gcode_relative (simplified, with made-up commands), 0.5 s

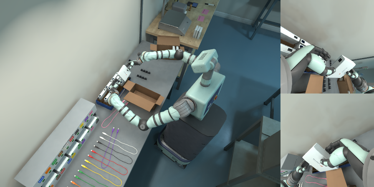R 642 172 234, -13 97 -19, 88 3 -47, 18, tips 12 24 104, 20 54 105, 5 54 105. L 625 292 211, 13 -97 18, -88 -3 47, 32, tips 12 -17 104, 20 -62 105, 6 -62 105. Base. Camera -84 922 1348, 35 -46 -81, -77 -64 3

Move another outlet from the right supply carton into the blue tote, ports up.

T1 G91 G1 X-0.1 Y-1.9 Z-0.1 A0.0 B0.0 C0.0 S2.8
T2 G91 G1 X0.5 Y-1.8 Z0.9 A0.0 B0.0 C0.0 S31.9
